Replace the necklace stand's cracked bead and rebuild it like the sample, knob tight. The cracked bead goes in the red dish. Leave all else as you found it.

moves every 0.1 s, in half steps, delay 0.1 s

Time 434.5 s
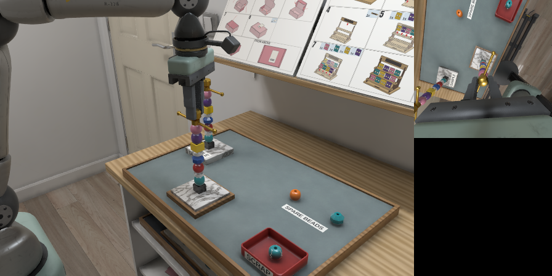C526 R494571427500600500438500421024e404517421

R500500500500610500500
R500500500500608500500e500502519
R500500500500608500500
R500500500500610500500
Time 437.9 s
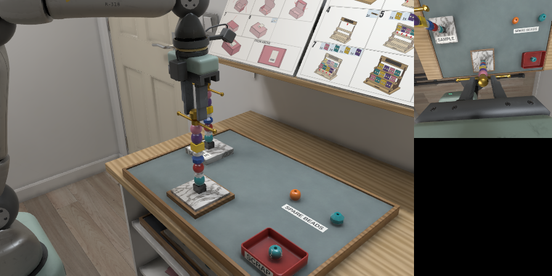C526 R494571427500600500576500435036e405516417

R500500500500390500500e498498501
R500500500500392500500
R501500502500392500500
R500500500500392500500
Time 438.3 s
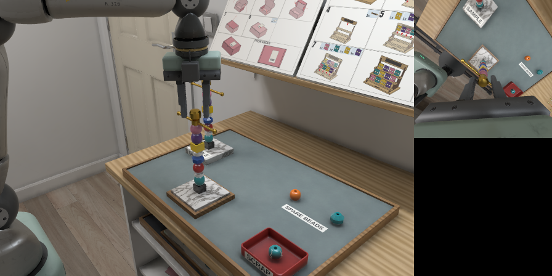C526 R494571428500600500599500513036e405516416

R500500500500390500500
R500500500500390500500
R500500500500390500500
R499498498500390500500
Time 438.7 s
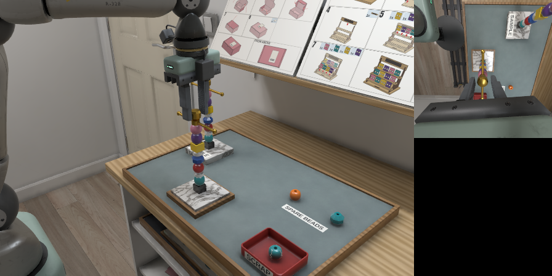C526 R494571428500600500556501583036e405516415

R500500500502398499500
R500500500502438499500
R500500500500480500500
hold
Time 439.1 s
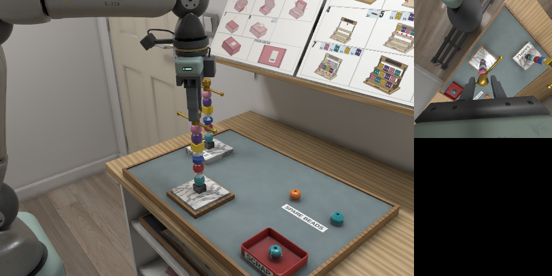C526 R494571427500600500511500599036e405516414

R500500500500500500465
hold
R500500500
hold
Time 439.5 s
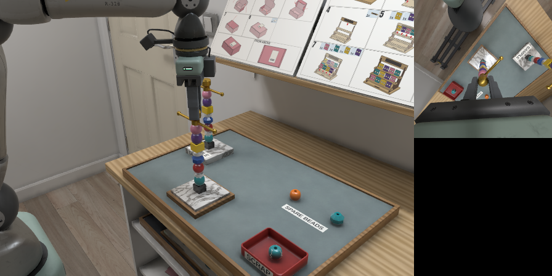C526 R494571427500600500511500599024e405516414

R500500500500508500500
R500500500500546500500
R500500500500588500500
R500500500500606500500
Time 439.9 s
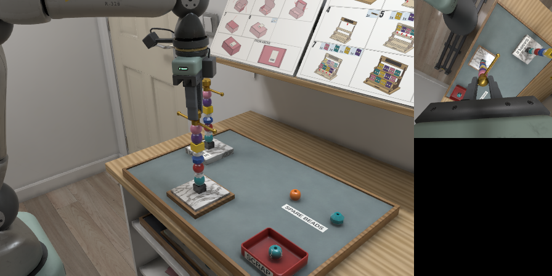C526 R494571427500600500544500590024e405516414

R500500500500608500500
R500500500500608500500
R500500500500610500500e499502511
R500500500500610500500
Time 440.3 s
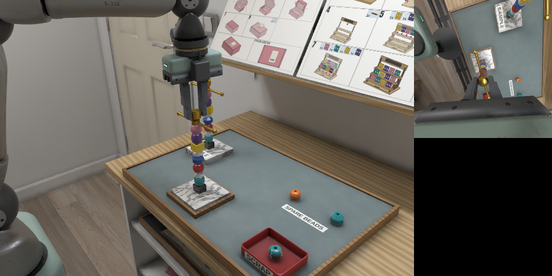C526 R494571427500600500596500528024e405516416

R500500500500610500500
R500500500500610500500
R501500502500610500500
R501500502500608500500
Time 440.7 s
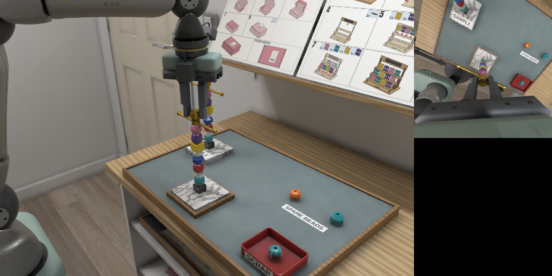C526 R494571427500600500585500447024e404516417

R500500500500610500500
R500500500500610500500
R500500500500608500500
R500500500500610500500e500502515
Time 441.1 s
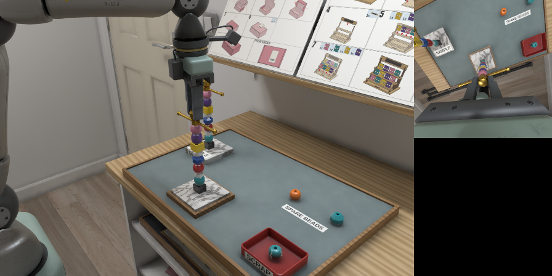C526 R494571427500600500518500402024e404516418

R500500500500610500500
R500500500500610500500
R502500499500610500500
R502500499500610500500
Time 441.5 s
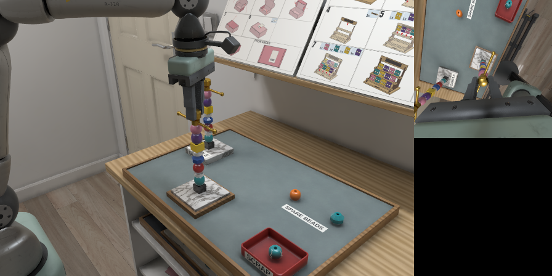C526 R494571427500600500438500421024e404517421

R500500500500610500500
R500500500500610500500
R500500500500610500500e500504521
R500500500500610500500
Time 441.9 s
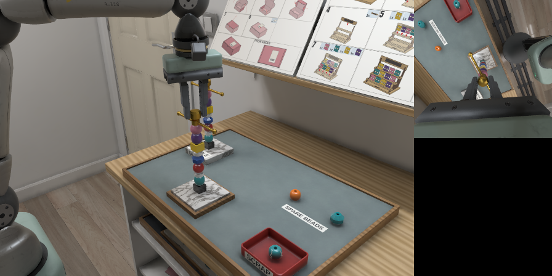C526 R494571427500600500400500492025e404517424

R501500502500610500500
R500500500500612500500
R500502500500612500500
R500502500500612500500e503510537
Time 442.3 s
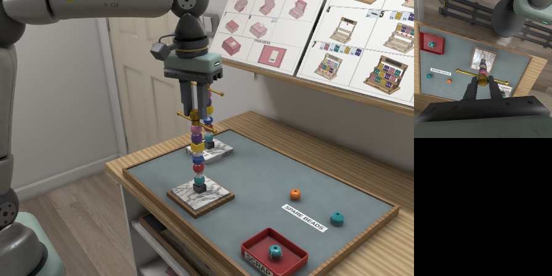C526 R494571427500600500428500569024e404518428

R500502500500602500500
R500500500498564501500
R500500500500524500500
R500500500500506500500
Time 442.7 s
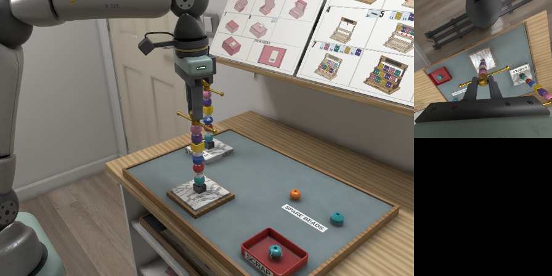C526 R494571427500600500468500595024e404520434

hold
R500500500500502500521
hold
hold
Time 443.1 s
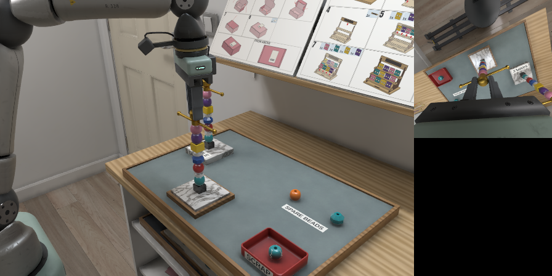C526 R494571427501600500469500595045e404520434

hold
R500496500500500500540
R500472500500500500540
R498444499501500502536
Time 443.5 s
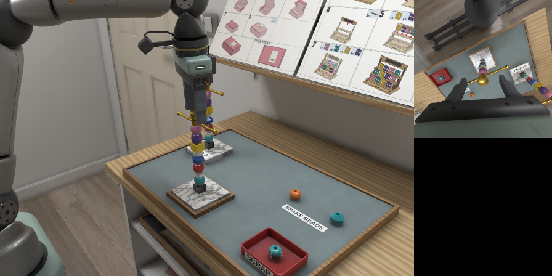C526 R494570427501600500469500595085e404520434

R489422493
R483410486
R478418482
R478438484
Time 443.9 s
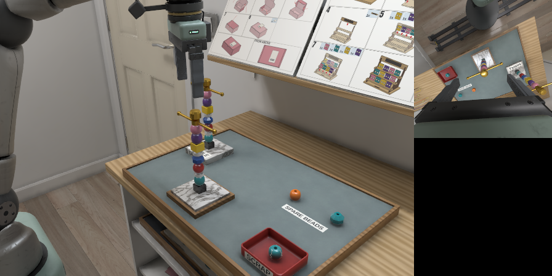C526 R491550425500600500470500595110e405519430

R486468490
hold
R500500500
hold
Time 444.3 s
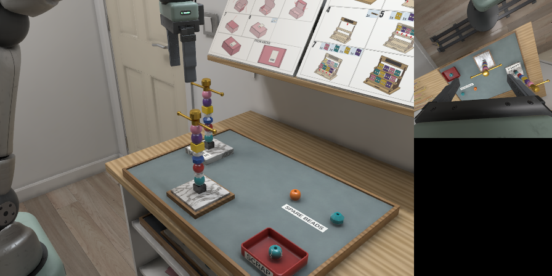C526 R489546423500600500469500595110e405519429

hold
hold
hold
hold
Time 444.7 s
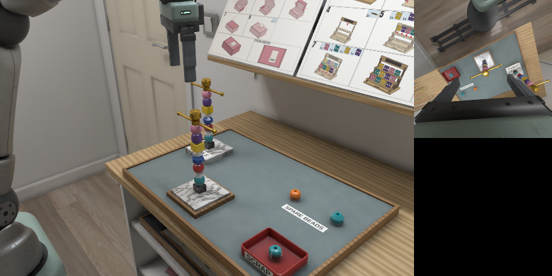C526 R489546423500600500469500595110e405519429

hold
hold
hold
hold
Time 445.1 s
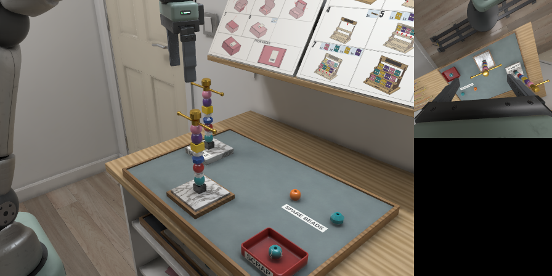C526 R489546423500600500469500595110e405519429

done
